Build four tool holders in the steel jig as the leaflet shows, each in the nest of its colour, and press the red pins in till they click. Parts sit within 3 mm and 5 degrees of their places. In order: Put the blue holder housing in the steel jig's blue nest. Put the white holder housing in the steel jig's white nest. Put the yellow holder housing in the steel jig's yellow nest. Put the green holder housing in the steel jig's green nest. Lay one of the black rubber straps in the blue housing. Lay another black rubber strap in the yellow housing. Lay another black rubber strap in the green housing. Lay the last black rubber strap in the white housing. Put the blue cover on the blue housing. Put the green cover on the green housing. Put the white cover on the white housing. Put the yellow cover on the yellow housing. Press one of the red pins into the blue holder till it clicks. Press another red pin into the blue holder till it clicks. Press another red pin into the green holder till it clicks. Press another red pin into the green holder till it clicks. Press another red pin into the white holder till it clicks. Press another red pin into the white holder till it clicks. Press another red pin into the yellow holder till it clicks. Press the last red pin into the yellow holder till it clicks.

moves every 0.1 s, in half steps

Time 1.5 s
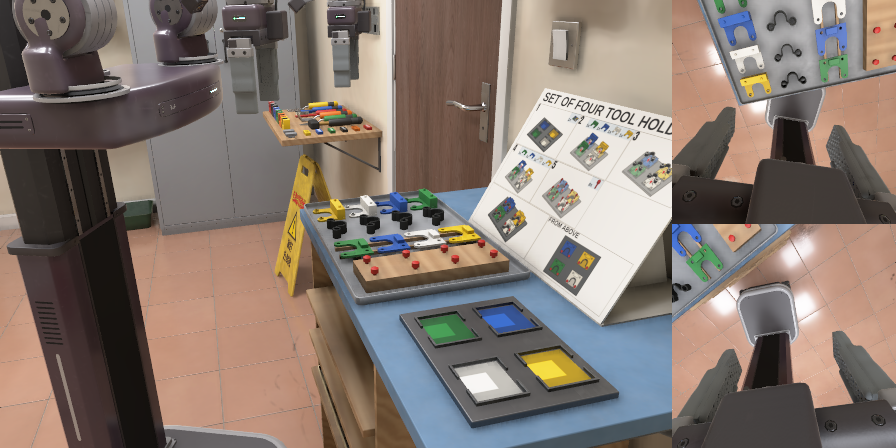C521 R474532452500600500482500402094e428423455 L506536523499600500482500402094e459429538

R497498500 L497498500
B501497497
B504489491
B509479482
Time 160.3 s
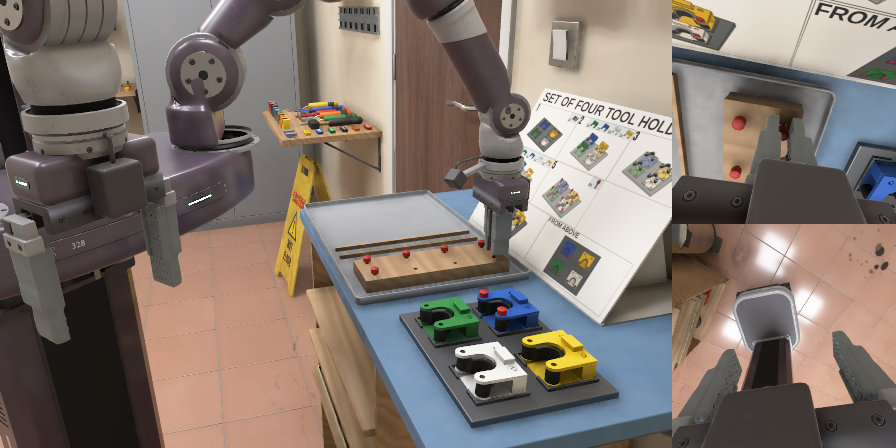C521 R455554351500600500441500419094e415446373 L565601470501600500523500403011e522488465

L488436489
L476426475
L456438451
L438460428
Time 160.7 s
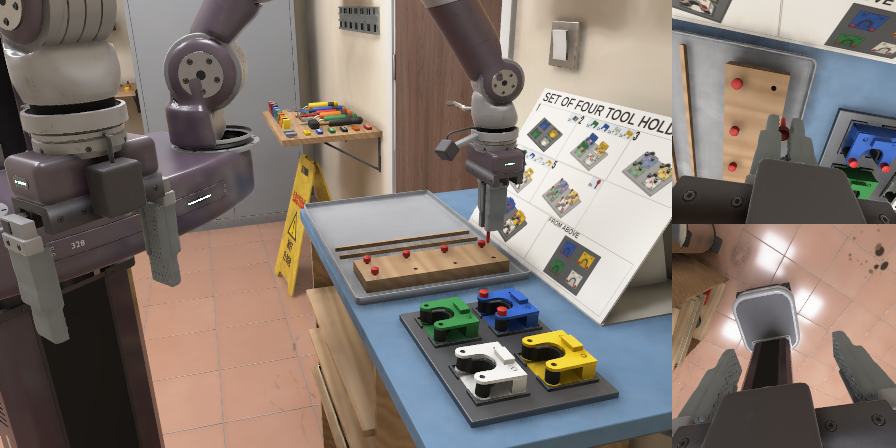C521 R455554351500600500441500419094e414446373 L559587463501600501523500403011e515476461

L429480417
L428492416498500503500
L428498416
L428500416
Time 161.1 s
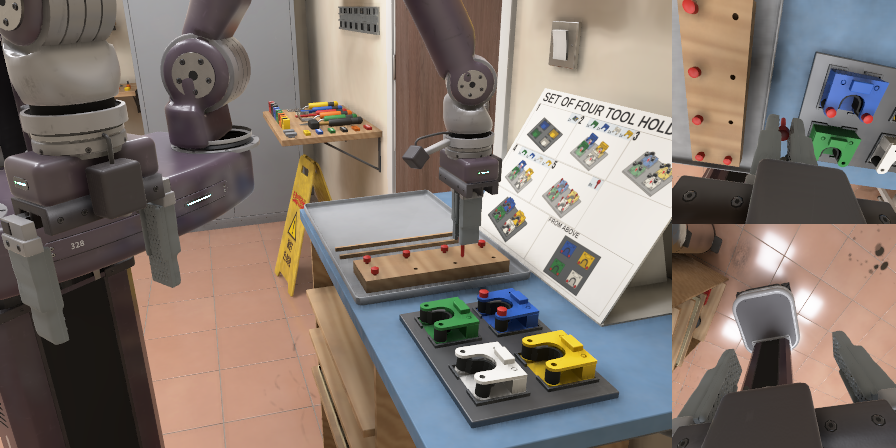C521 R455554350500600500441500419094e415446373 L545585445501600501523500403011e508470451

L426502414
L430506420
L442512433
L458516452
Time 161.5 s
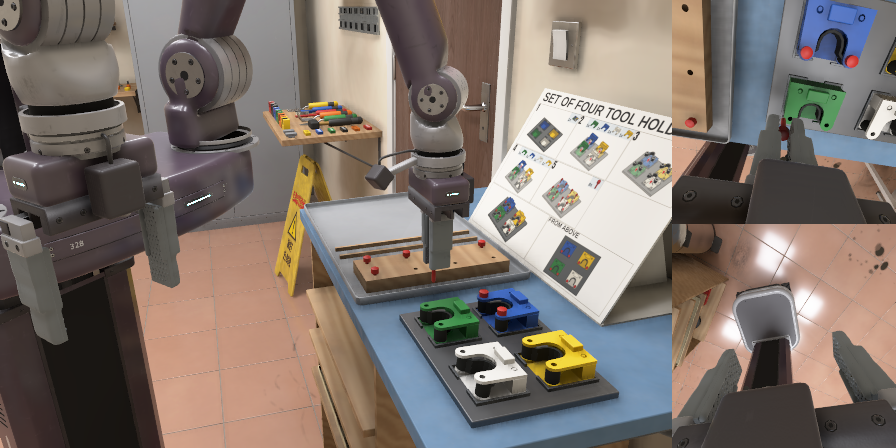C521 R455554350500600500441500419094e415446373 L532587429500600501523501403011e502468441

L476522472
L490524490
L497518498
L497510500
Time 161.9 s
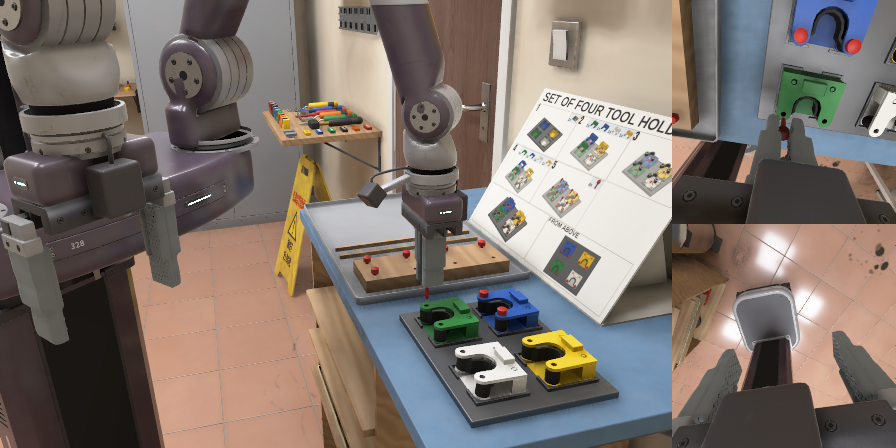C521 R455554350500600500441500419094e414446373 L530592427500600500523500403011e503471437

L497502500
hold
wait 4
L499500502
L499504502
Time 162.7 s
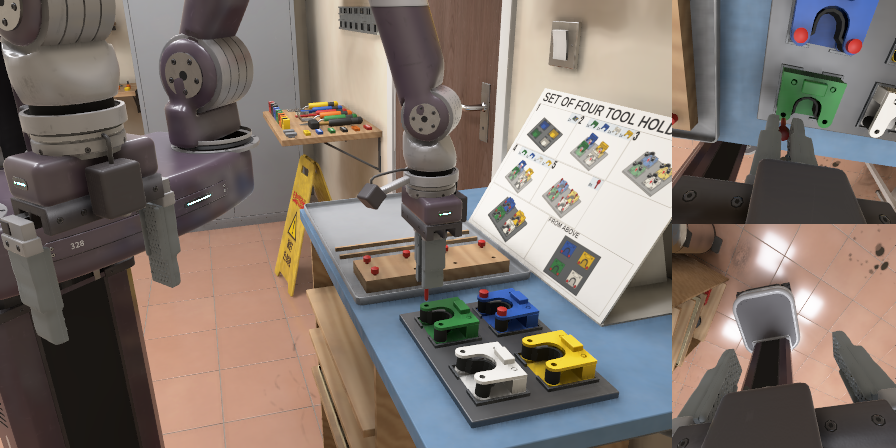C521 R455554350500600500441500419094e414446373 L530592427500600500523500403011e503471437

L499508502
L499510502
L497510500
L497510500
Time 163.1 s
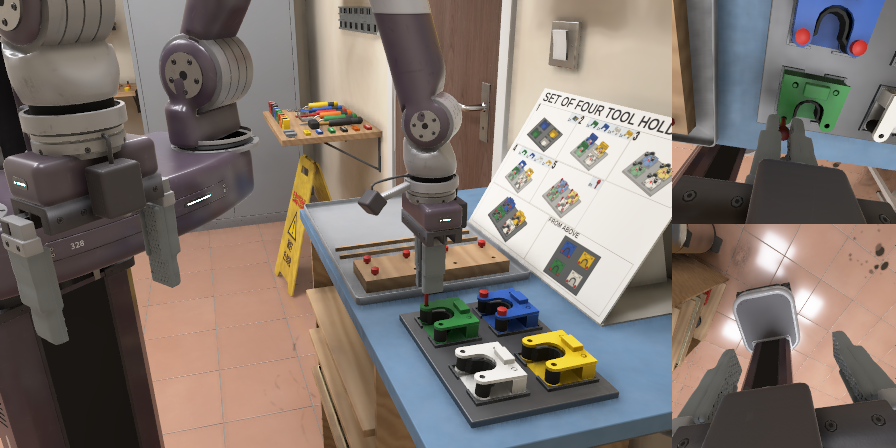C521 R455554350500600500441500419094e414446373 L530594427500600500523500403011e504473437

L498508499
L500508500
L499510502
L497512500
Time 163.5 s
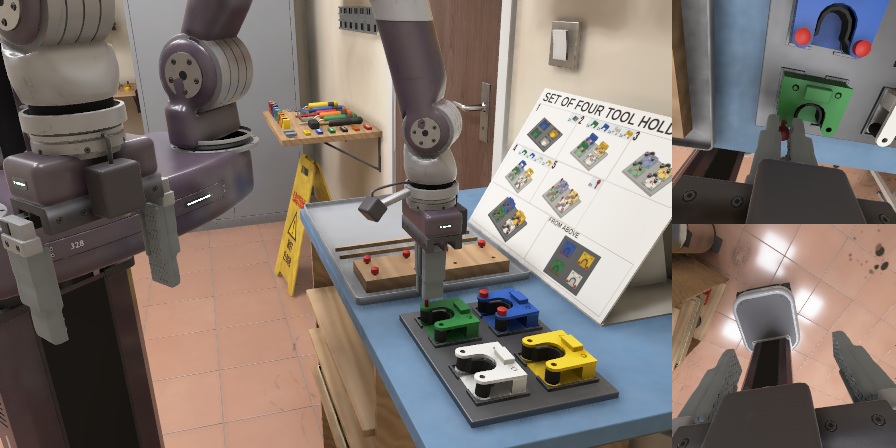C521 R455554350500600500441500419094e414446373 L530596427500600500523500403011e506474436

L497512500
L499512502
L499512502
L497514500
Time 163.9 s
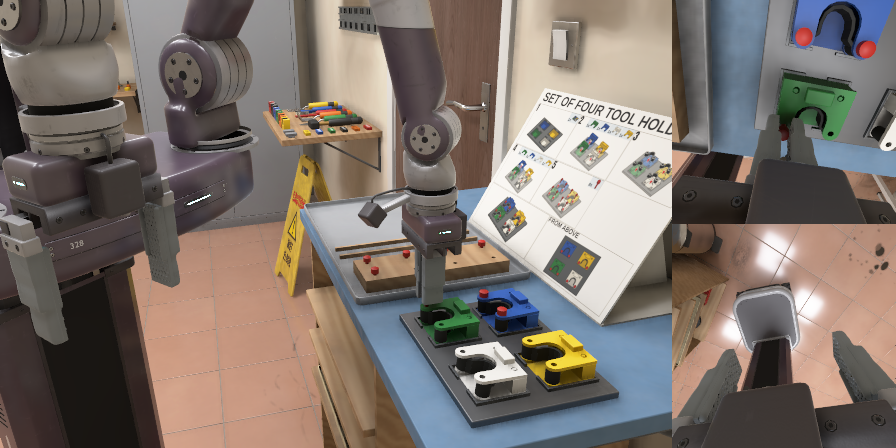C521 R455554350500600500441500419094e415446373 L530598427500600500523500403011e507476436

L497518500
L497520500
hold
hold
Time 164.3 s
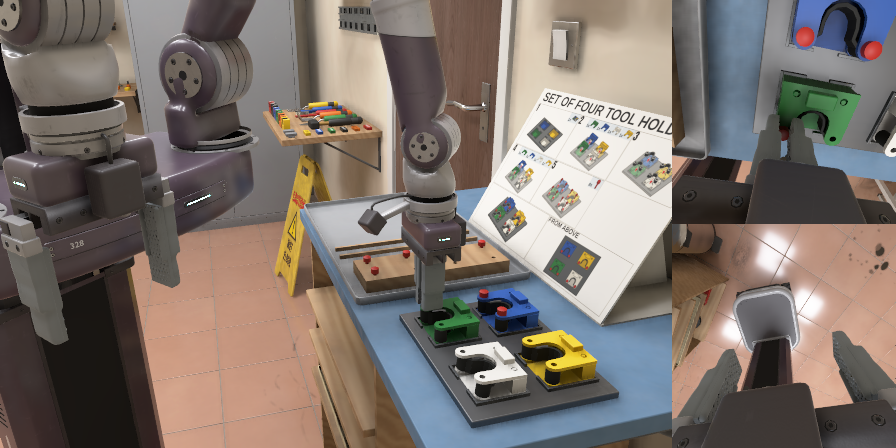C521 R455554350500600500441500419094e415446373 L530600427500600500523500403011e507478435

hold
L499502502
L499500502500500500513
hold
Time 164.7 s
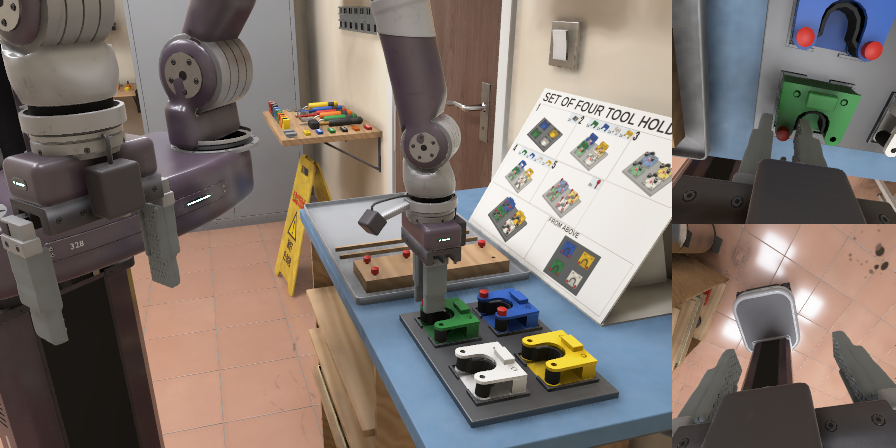C521 R455554350500600500441500419094e414446373 L530601427500600500523500403024e507478436

L497498500
hold
L497494500
L499480502
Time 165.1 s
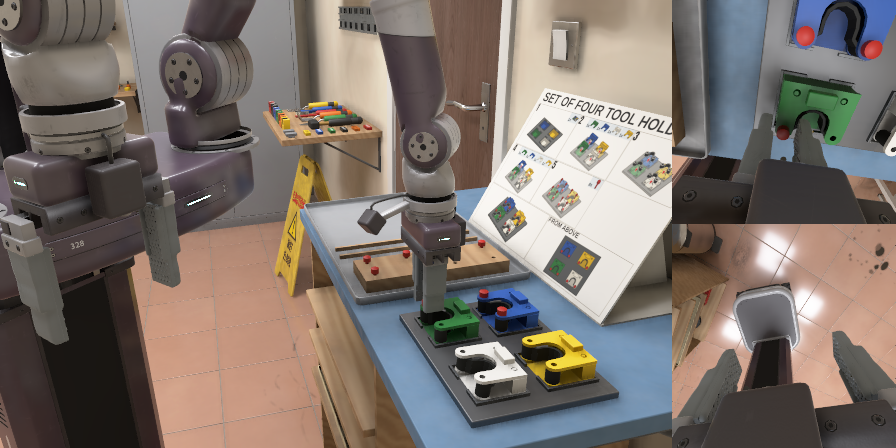C521 R455554350500600500441500419094e414446373 L530600427500600500523500403024e507477435

L495464506
L484458528
L470460555
L460472575
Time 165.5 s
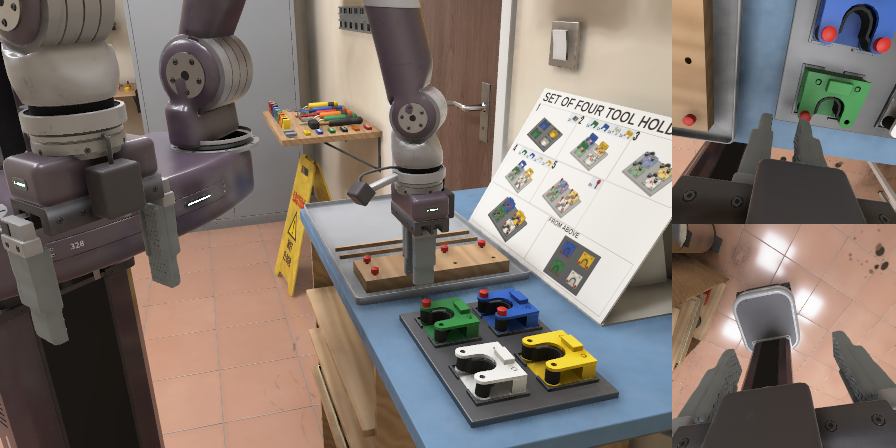C521 R455554350500600500441500419094e414446373 L526592434501600500523499403024e503470441

L454486588
L454498590
L454506588e499492553
L463514572e506504544
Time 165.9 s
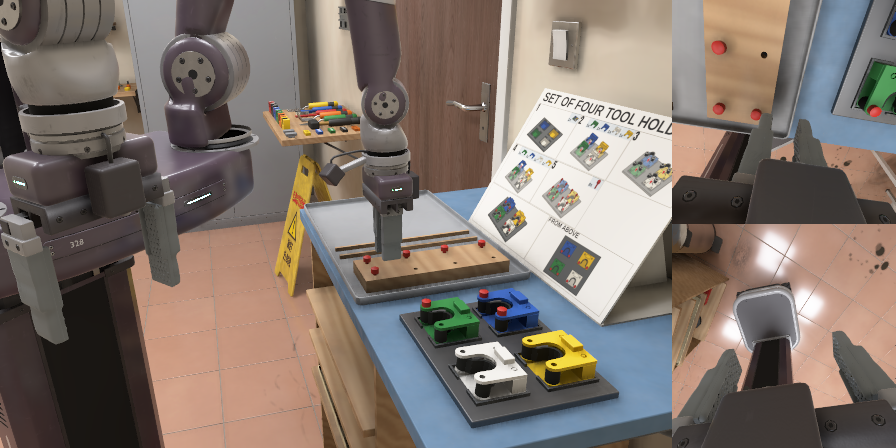C521 R455554351500600500441500419094e415445373 L517592452500600499523499403024e500466452

L471522553e508514533
L482526532e513522519
Re496500502 L492524514e511522508
L496514505e509514501
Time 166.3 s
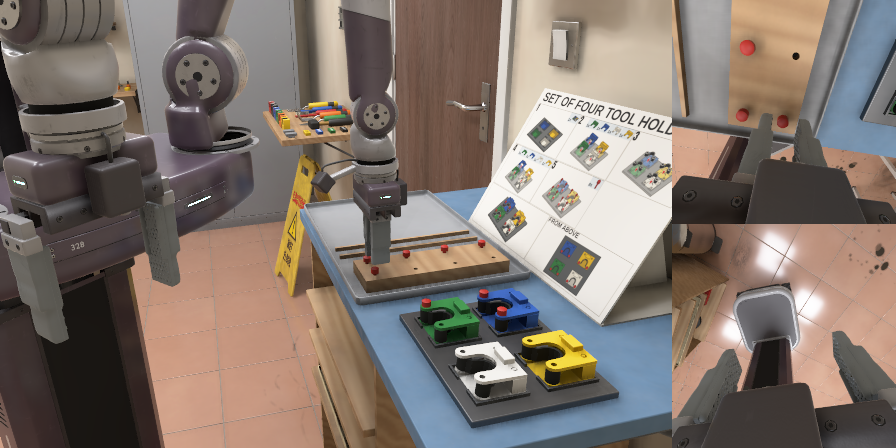C521 R455554351500600500441500419094e414446373 L514597457500600500523500403024e501470457

Le506506499
L497500500
hold
hold
L498506499
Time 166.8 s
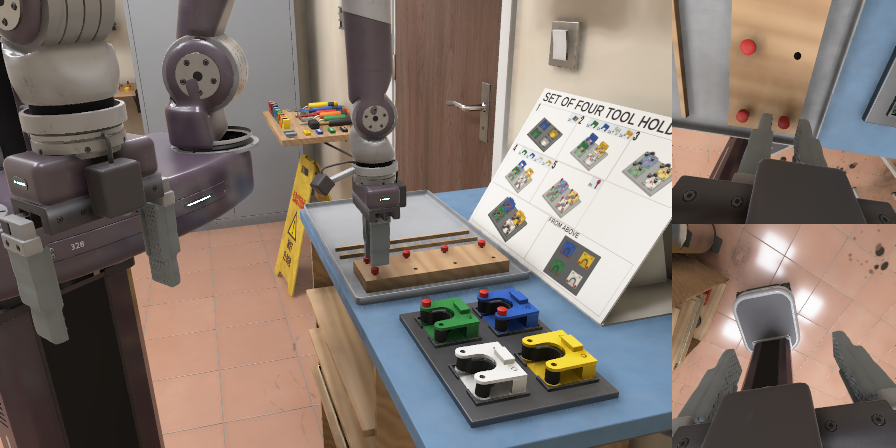C521 R455554351500600500441500419094e414446373 L514597458500600500523500403024e502471457

Re500500500 L498514499e522512496
L498518499500498500500e527516497
L500518500e523516499
L497514500e516514499
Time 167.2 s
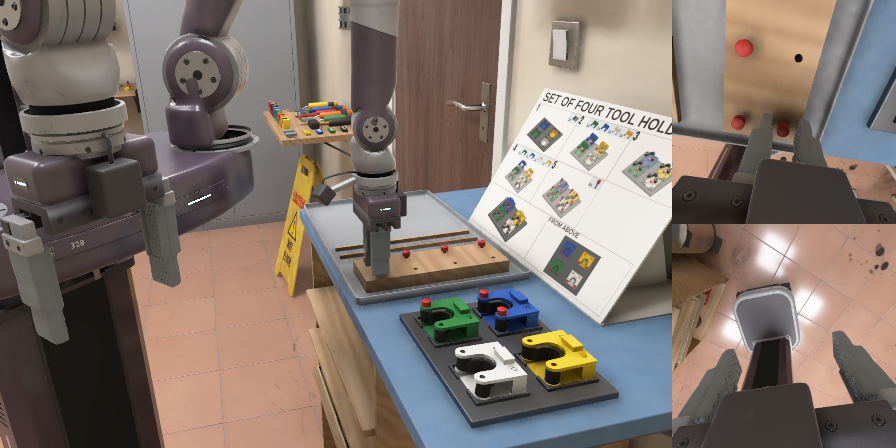C521 R455554351500600500441500419094e415446373 L514601457500600500524500403024e506474457

L497508500
L500504500
hold
hold
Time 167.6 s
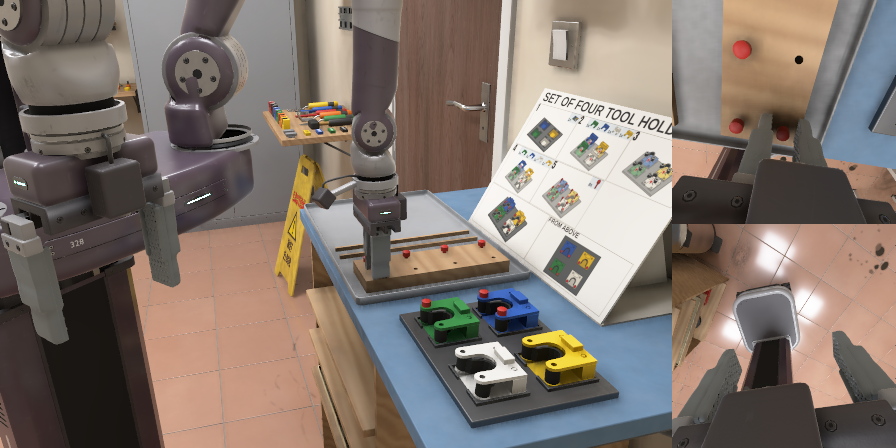C521 R455554351500600500441500419094e415445373 L514602457500600500524500403024e508475457

L497498500501500498476
hold
hold
hold
L498496499
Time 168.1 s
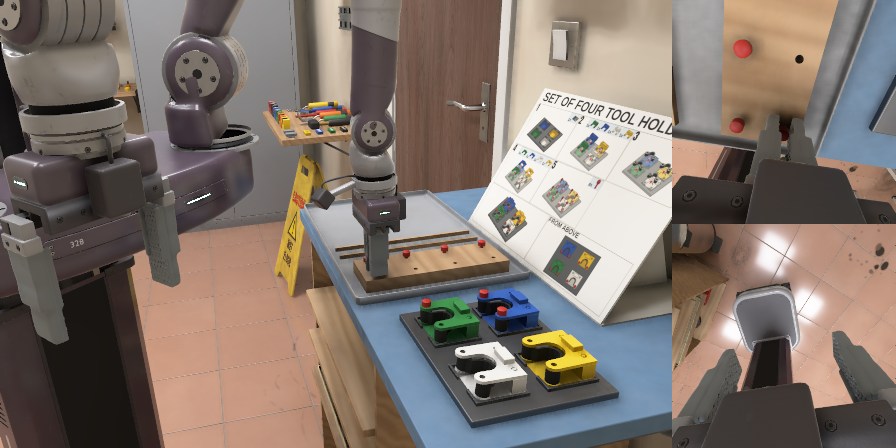C521 R455554350500600500441500419094e415445373 L514602457501600500524500403011e508475457

L498480499
L500462497
L503442492e460450498
L511432481
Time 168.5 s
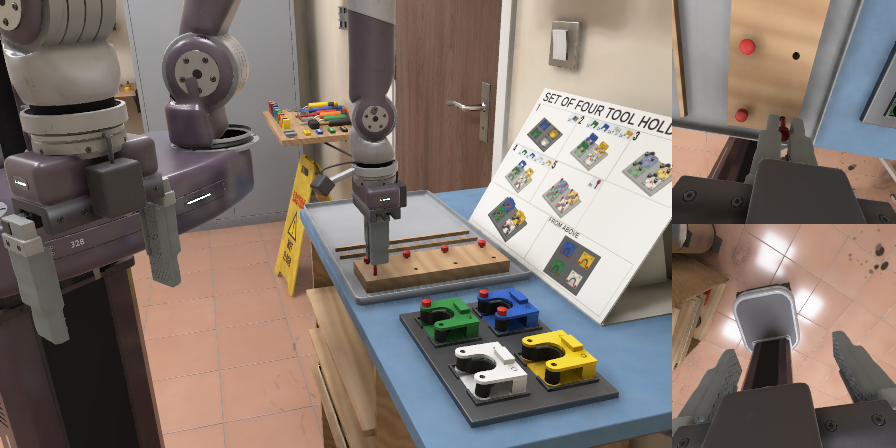C521 R455554351500600500441500419094e415445373 L514595457501600500524500403011e503468456

L529440457
L544460433500500503500
L550478418
L550488410
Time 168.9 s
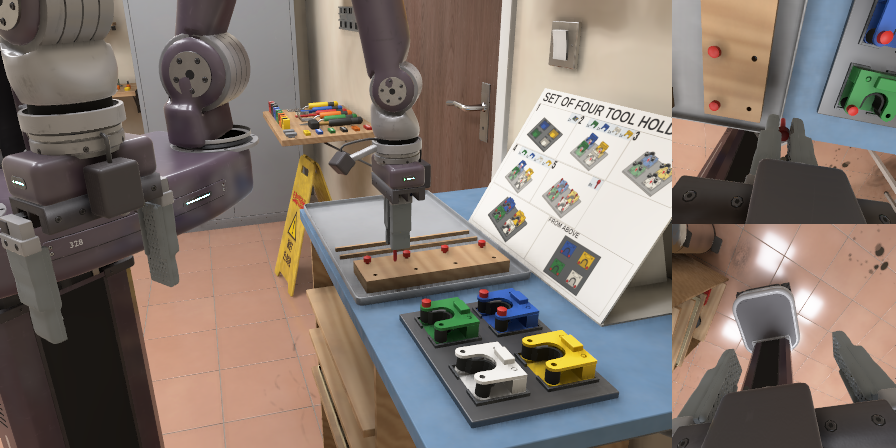C521 R455554350500600500441500419094e415445373 L523586445500600501524501403011e499463448

L544494408
L536498405
L528502404
L518508410
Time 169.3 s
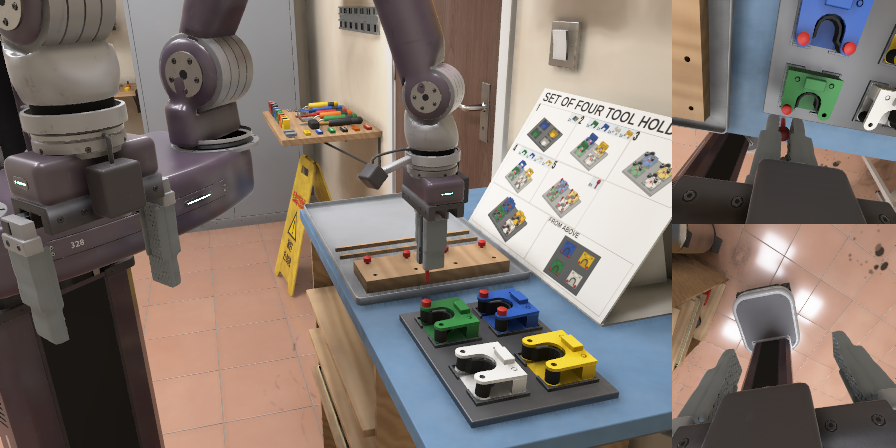C521 R455554350500600500441500419094e415445373 L531586425500600502524502403011e501466437

L510514428
L504522451
L499524474
L499522492
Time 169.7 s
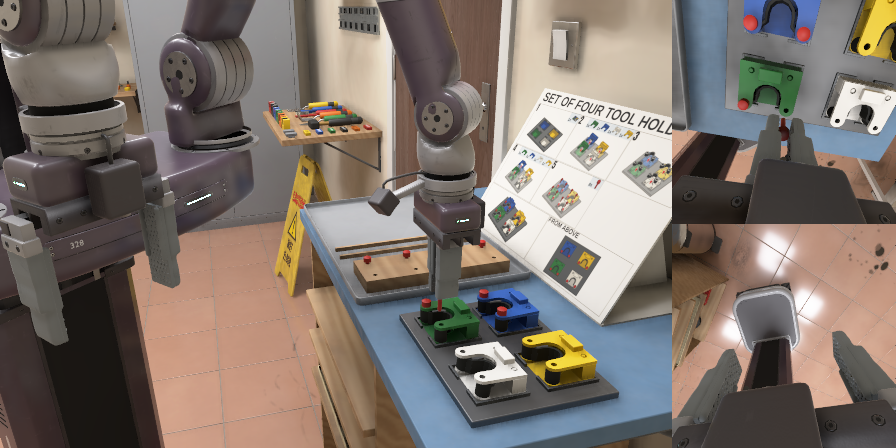C521 R455554350500600500441500419094e415445373 L533590414500600501524501403011e503471430

L498516499
L499508502
L499502502
hold
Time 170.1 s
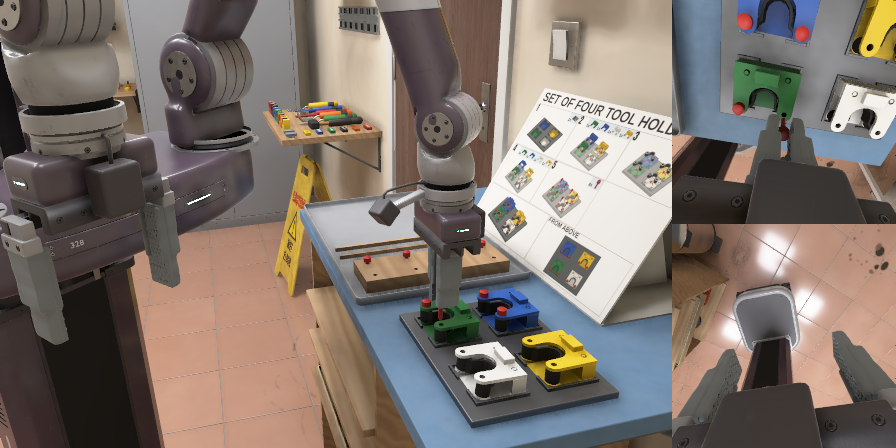C521 R455554350500600500441500419094e415445373 L533592414500600501524501403011e504473429

L497500500
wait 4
L500500500
L500504500
L500508500
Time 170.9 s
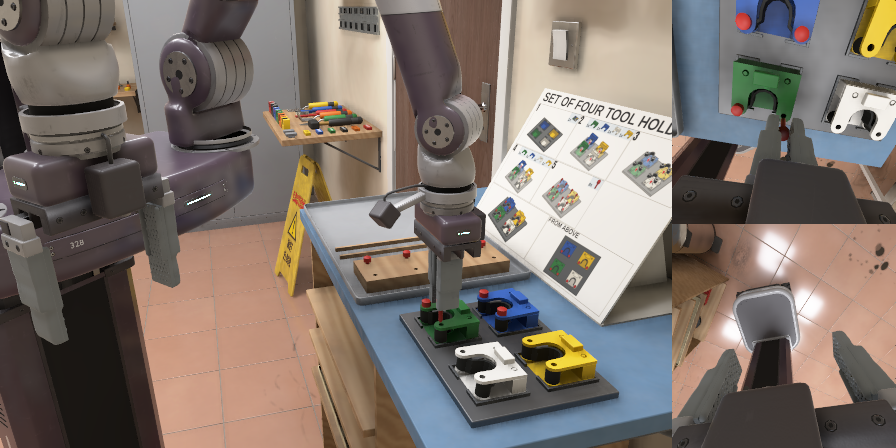C521 R455554350500600500441500419094e415445373 L533593414500600501524501403011e505474429

L500510500
L499510502498500499500
L499510502
L497510500
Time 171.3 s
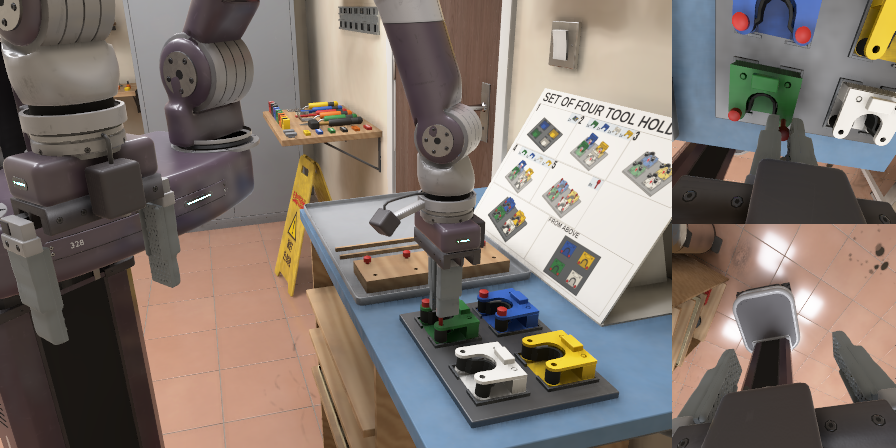C521 R455554350500600500441500419094e415445373 L533596414500600500524500403011e506475429

L497508500
L497510500
L497512500
L497514500
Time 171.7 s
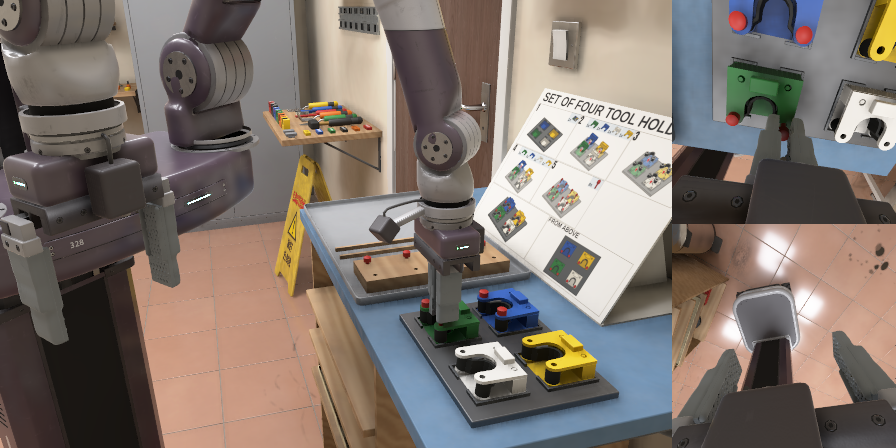C521 R455554350500600500441500419094e415445373 L533598414500600500524500403011e507477428

L497512500
L497514500
L497516500
L497520500
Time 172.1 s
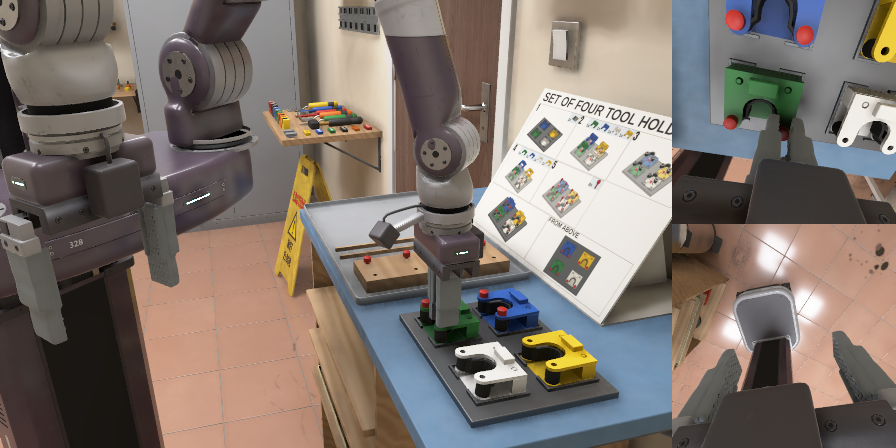C521 R455554350500600500441500419094e415445373 L533600414501600500524500403011e508479427

hold
hold
hold
L497502500
L497500500500500500513
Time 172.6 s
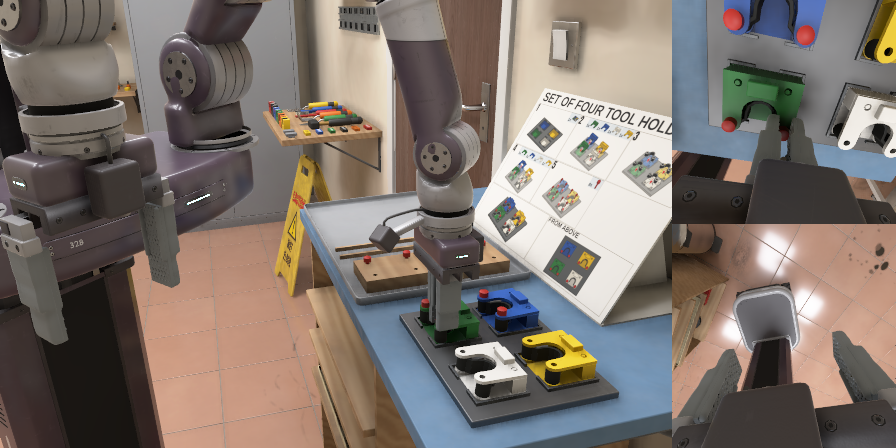C521 R455554350500600500441500419094e415445373 L533600414501600500524500403011e508479427

hold
hold
hold
L499494502
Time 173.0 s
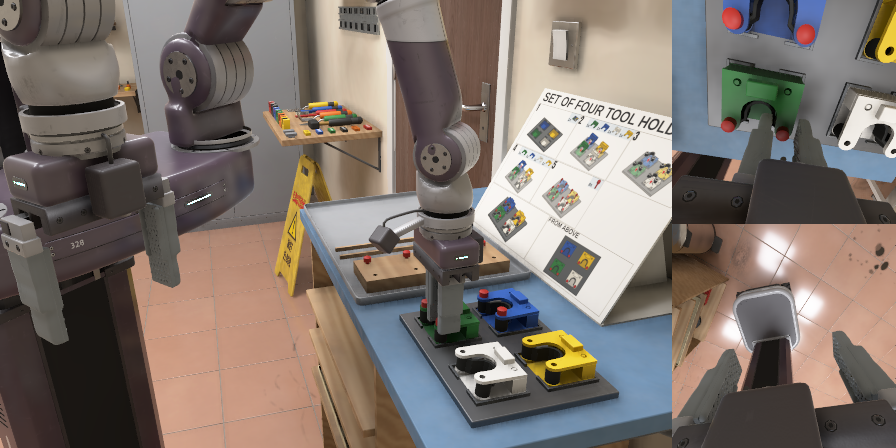C521 R455554350500600500441500419094e415445373 L533601414500600500524500403024e508479427

L499478502
L499464509
L497458535
L495460565
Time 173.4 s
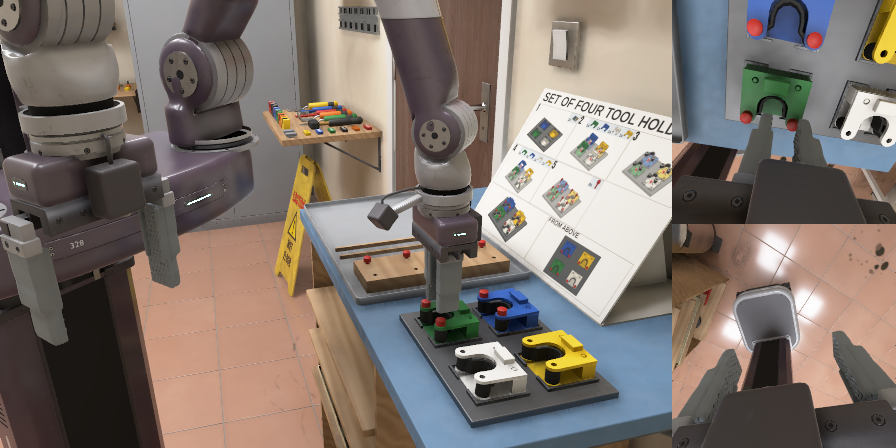C521 R455554350500600500441500419094e415445373 L533594419501600500524500403024e506474431

L494472587
L492486600502502501500
L491494605
L491498605502500501500
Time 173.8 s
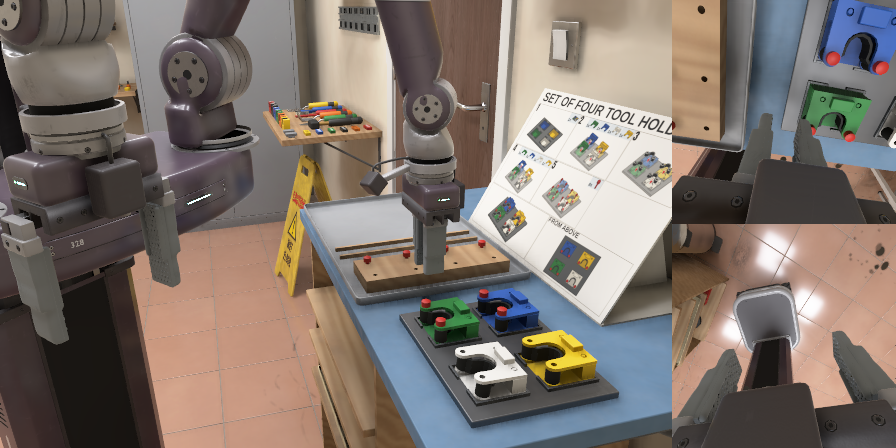C521 R455554350500600500441500419094e415445373 L531591439500600499523499403024e505469443

L491498605
L490500606
L490504606
L489508603501500498500
